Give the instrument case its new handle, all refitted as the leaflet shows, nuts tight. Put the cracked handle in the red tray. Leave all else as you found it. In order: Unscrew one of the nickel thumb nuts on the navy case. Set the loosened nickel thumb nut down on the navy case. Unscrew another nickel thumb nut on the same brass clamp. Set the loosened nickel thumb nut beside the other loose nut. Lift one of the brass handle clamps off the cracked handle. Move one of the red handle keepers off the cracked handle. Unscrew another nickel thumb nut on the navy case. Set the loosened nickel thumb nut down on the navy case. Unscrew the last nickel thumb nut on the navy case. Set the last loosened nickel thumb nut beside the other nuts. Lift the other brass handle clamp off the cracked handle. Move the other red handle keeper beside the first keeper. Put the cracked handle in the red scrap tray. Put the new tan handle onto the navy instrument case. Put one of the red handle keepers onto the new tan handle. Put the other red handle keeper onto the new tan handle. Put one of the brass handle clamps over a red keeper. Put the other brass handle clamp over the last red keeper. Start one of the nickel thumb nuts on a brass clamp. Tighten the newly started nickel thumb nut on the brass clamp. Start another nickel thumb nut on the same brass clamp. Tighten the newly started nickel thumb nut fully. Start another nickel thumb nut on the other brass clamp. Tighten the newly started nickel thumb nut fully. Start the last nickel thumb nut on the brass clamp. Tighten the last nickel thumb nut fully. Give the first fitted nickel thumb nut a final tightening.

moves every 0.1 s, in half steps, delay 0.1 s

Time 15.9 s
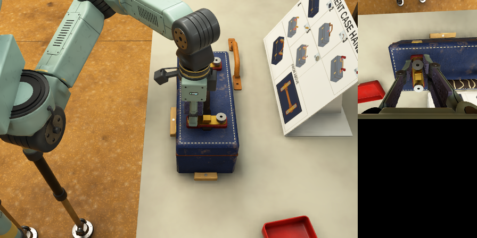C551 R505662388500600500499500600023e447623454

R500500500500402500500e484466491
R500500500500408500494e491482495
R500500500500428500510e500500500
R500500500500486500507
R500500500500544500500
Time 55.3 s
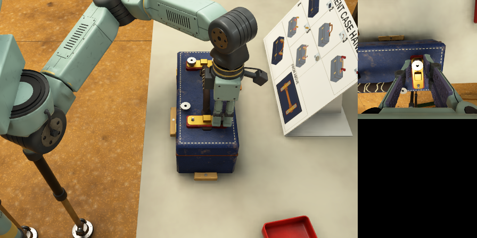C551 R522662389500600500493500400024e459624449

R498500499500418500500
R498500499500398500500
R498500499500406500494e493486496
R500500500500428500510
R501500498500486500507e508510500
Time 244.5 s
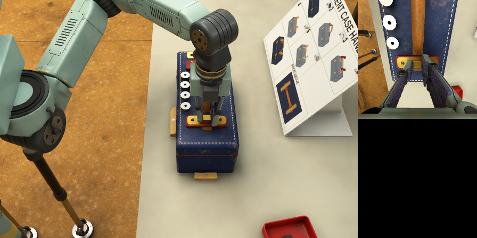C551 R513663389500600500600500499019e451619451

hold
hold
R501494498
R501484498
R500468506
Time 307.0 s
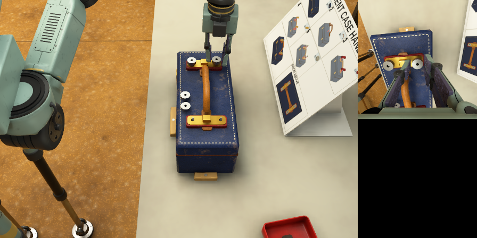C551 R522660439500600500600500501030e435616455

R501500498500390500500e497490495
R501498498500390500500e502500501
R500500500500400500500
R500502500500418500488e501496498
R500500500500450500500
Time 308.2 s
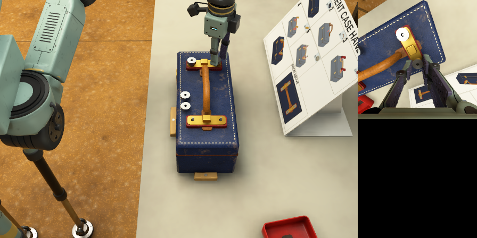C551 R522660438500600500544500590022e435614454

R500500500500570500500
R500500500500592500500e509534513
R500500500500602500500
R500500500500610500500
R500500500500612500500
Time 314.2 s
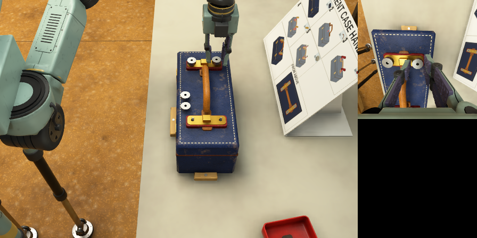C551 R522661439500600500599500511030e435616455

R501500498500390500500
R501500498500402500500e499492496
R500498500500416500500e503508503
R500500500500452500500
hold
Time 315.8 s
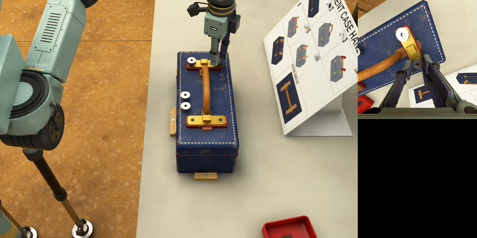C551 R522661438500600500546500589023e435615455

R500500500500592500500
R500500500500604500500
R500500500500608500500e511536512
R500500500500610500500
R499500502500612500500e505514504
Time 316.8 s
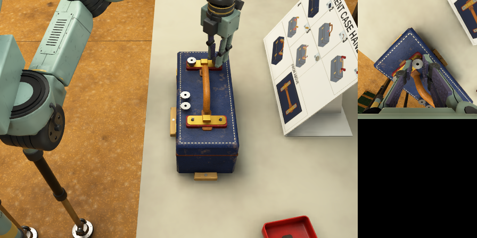C551 R522661439500600500567500426022e438625458

R500500500500614500500e499492498
R500500500500610500500
R500500500500610500500e502500499
R502500501500612500500e501496498
R500500500500610500500
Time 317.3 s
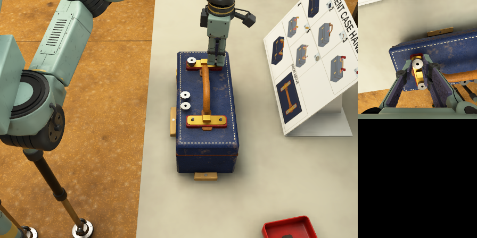C551 R522661439500600500470500404022e438625458

R500500500500612500500e500498500
R500500500500612500500
R500500500500610500500e502502501
R500500500500610500500e499492498
R501500498500612500500
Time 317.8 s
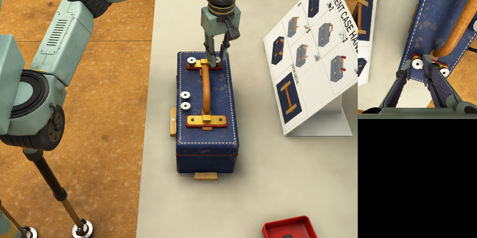C551 R522661439500600500403500476022e438626458

R501500498500610500500e500502500
R501500498500614500500e498498499
R500500500500614500500
R500500500500610500500e498496499
R500500500500610500500e496494499
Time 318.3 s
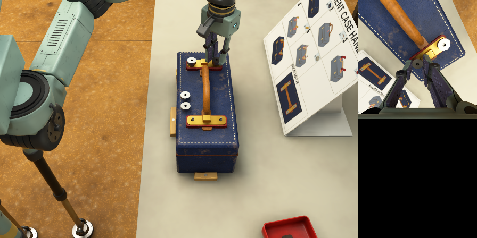C551 R522661438500600500429500571022e438626458

R498500499500608500500
R498500499500600500500
R498500499500584500510
R500500500500548500507
R500500500500518500500
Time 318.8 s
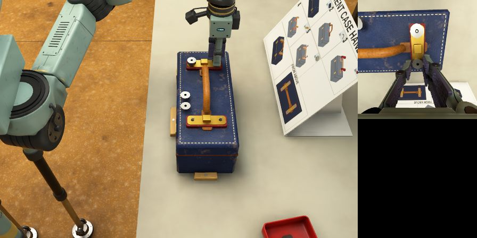C551 R522661438500600500508500600027e439628459

R500502500
R500502500500496500500
R500500500500476500500
R500500500500454500500
R500500500500426500500
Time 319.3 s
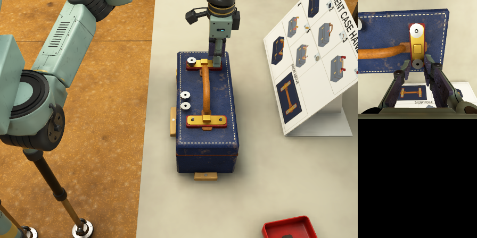C551 R522661438500600500500500600030e439629459

R500500500500402500500e490470493
R500500500500392500500
R500500500500392500500
R502502501500388500500
R502500501500390500500
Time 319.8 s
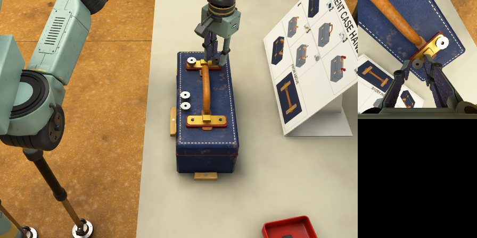C551 R522661438500600500421500561030e437622457

R500502500500390500500
R500500500501390498500e491482495
R500500500501392498500e494492498
R500500500500390500500e497494497
R500502500498392499500e500502500
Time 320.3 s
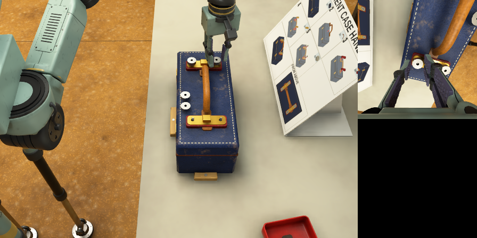C551 R522661439500600500406500465030e435616455

R500502500500388500500e498502501
R499502502500390500500e499506504
R500502500500392500500
R500500500501390498500e498502501
R500500500501390498500
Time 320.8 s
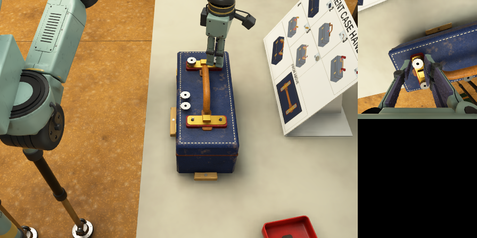C551 R522661439500600500480500402030e435616455

R500504500500388500500e499504502
R500504500500394500500e501506502
R500508500500412500500
R500508500500440500488e499504502
R500504500500496500500e504518507
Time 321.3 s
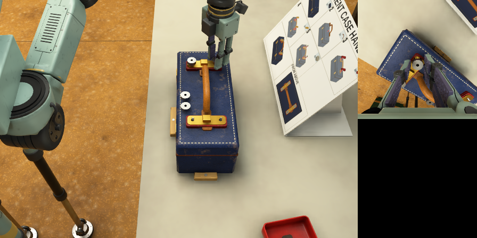C551 R522662439500600500565500424030e435616455

R500502500500548500500
R500500500500584500500
R500500500500600500500
R500500500500594500500
R500500500500572500507
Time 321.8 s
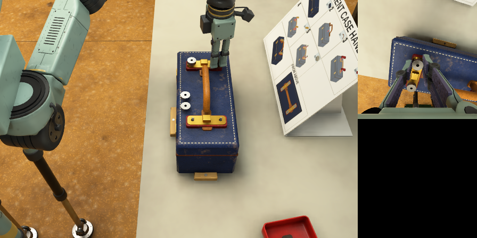C551 R522662439500600500513500401023e436622457

R500500500500514500500
R500500500500456500500
R500500500500416500500
R500500500500402500500
R500500500500408500500
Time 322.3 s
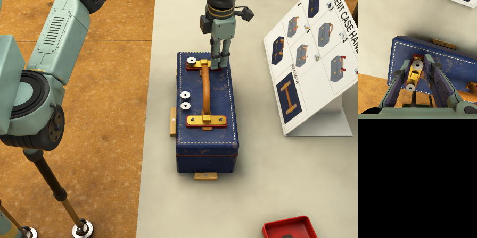C551 R522662439500600500534500406030e436621457

R500500500500430500488
R500500500500486500500
R500500500500542500500
R500500500500584500500
R500500500500602500500
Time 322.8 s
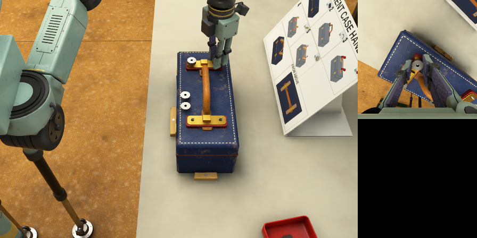C551 R522662439500600500549500413023e435618456

R500500500498594499494
R500500500498576499500
R500500500500544500500
hold
hold
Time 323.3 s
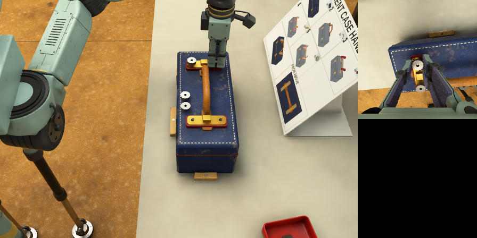C551 R522662439500600500486500401022e437624458

hold
R500500500500470500510
R500500500500438500507
R500500500500412500500
R498500499500402500500
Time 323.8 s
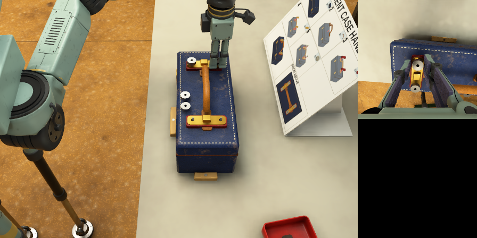C551 R522662439500600500516500401030e436623458

R498500499500406500500
R500498500500430500488
R500498500500484500500
R500500500500544500500
R500500500500584500500
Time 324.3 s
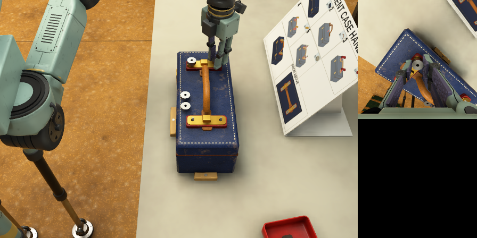C551 R522662439500600500561500421023e435617456

R502500501500598500500
R502500501500594500500
R502500501500572500510
R500500500500516500507
R500500500500456500500
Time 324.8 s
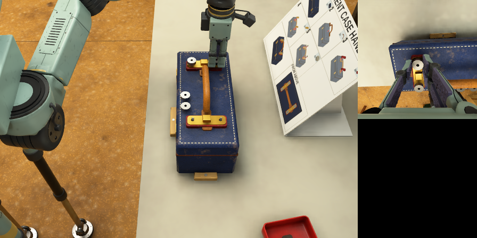C551 R522662439500600500492500400025e437623458

R498500499500416500500
R498500499500402500500e493480494
R500500500500408500500
R500500500500430500488
R500500500500486500500
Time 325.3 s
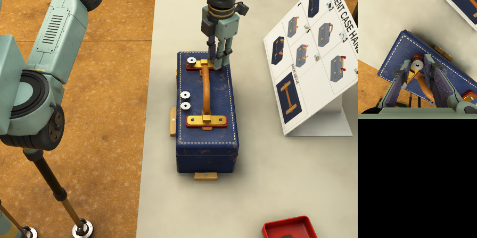C551 R522662439500600500562500422029e436619456

R500500500500544500500
R500500500498584499500
R500500500498600499500
R500500500500592500494
R500500500500570500510
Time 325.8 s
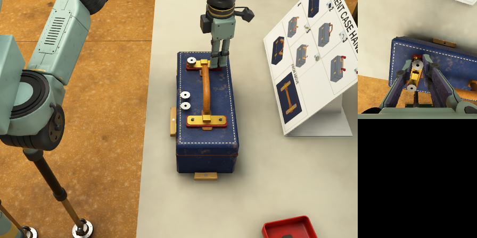C551 R522662439500600500513500401023e436622458

R500500500500514500507
R500500500500456500500
R500500500500416500500
R500500500500400500500
R500500500500406500500
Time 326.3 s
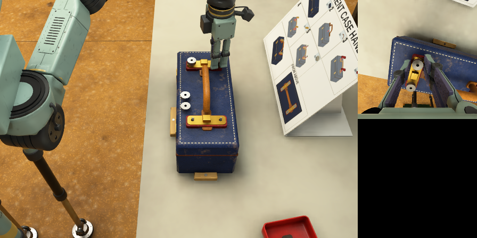C551 R522662439500600500534500406030e436622457

R500500500500428500488
R500500500500486500500
R500500500500544500500
R500500500500582500500
R500500500500598500500
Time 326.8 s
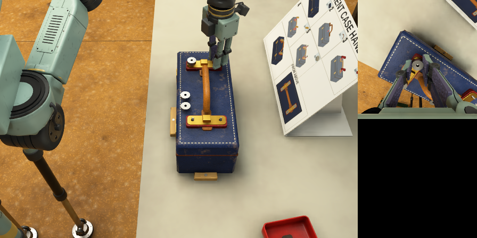C551 R522662439500600500548500412023e436619456

R500500500500594500494
R500500500500574500510
R500500500500514500507
R500500500500456500500
R500500500500416500500
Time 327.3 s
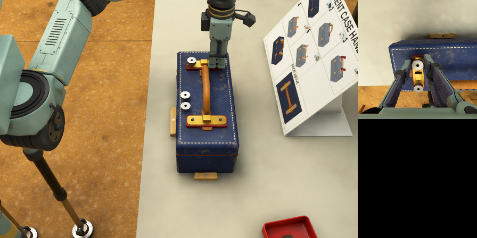C551 R522662439500600500501500400030e437624458

R498498499500402500500
R498500499500406500500
R500500500500428500488
R500500500500486500500
R500500500500544500500
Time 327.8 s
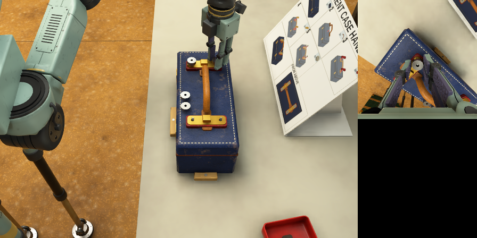C551 R522662439500600500568500426024e435618456

R500500500500584500500
R500500500500600500500
R500500500498594499494
R500500500498570499510
R500500500500516500507
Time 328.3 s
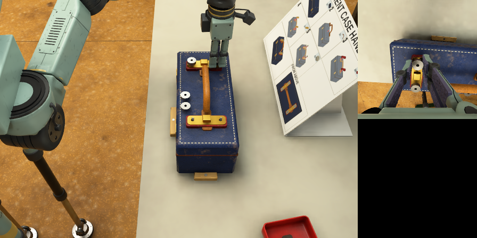C551 R522662439500600500500500400022e437623458

R500500500500458500500
R500500500500418500500
R500500500500400500500e492478493
R500500500500406500500
R498500499500430500488
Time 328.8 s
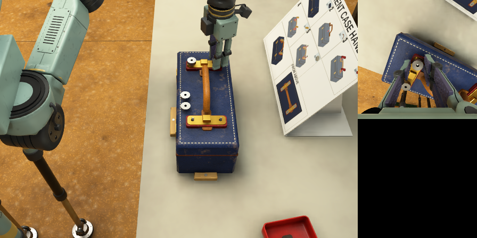C551 R522662439500600500551500414030e436620457

R500500500500486500500
R500498500500544500500
R500498500500584500500
R500498500500600500500
R500498500498592499494
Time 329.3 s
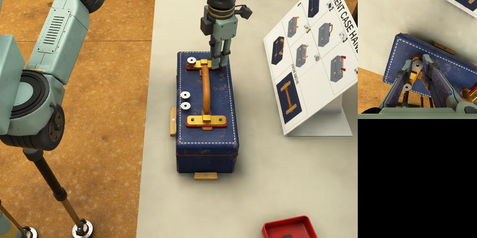C551 R522662439500600500531500405023e436621457

R500498500498570499510
R500498500500514500507
R500500500500456500500
R500502500500416500500
R500500500500402500500
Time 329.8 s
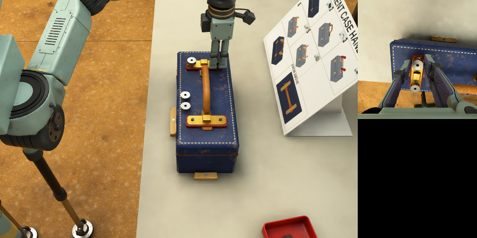C551 R522662439500600500516500401030e437623458

R498500499500408500500
R500500500500428500488
R500500500500486500500
R500498500500542500500
R500500500498584499500
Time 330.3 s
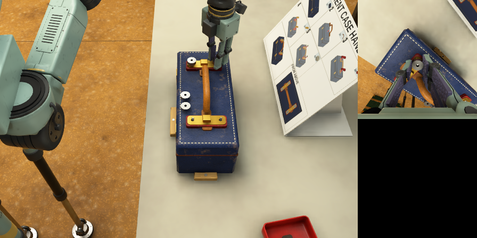C551 R522662439500600500561500421023e435618456

R500500500498600499500
R500500500500594500494
R500498500500576500500
R500498500500544500500
hold
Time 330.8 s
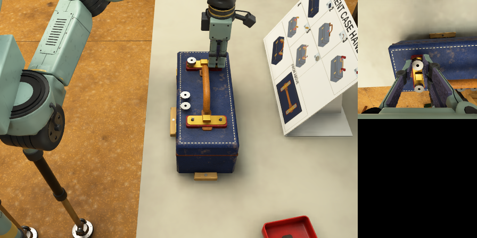C551 R522662439500600500489500401022e437624458

R500498500500502500500
hold
R500498500500496500510
R500498500500470500507
R498500499500440500500
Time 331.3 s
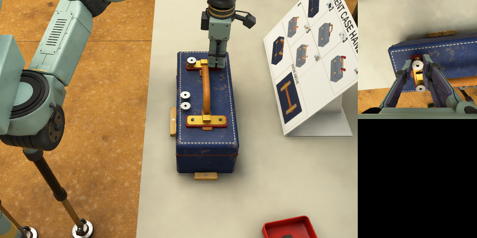C551 R522662439500600500490500400026e437625458

R498502499500416500500
R500500500500402500500
R500500500500406500500e493480494
R500498500500428500485
R500500500500488500500
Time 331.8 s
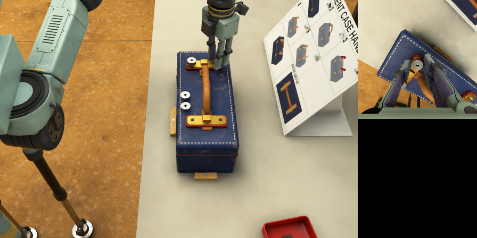C551 R522662439500600500563500422029e436619457

R500500500500544500500
R500500500500582500500
R500500500500600500500
R500500500500596500500
R500500500500572500510
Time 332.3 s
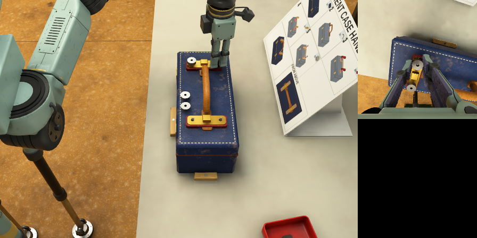C551 R522662439500600500513500401023e437622458

R500500500500514500507
R500500500500456500500
R500500500500416500500
R500500500500402500500
R498500499500406500500
